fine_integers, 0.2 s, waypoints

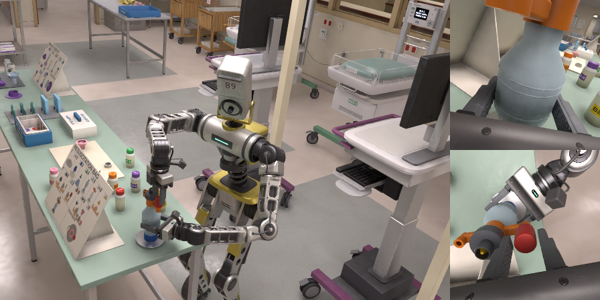R 516 54 235, 0 0 -100, 21 98 0, 37. L 504 -6 94, 24 -97 -8, -97 -24 0, 70. Base. Camera 1434 1037 1159, -70 -54 -46, -65 76 10
51599,5393,23515,3320,31216,41,3734,50382,-601,9397,14556,-11387,13370,7033,0,0,0

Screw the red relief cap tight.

51592,5391,23497,636,31388,45,3734,50394,-583,9392,14571,-11388,13360,6037,1,-1,-1
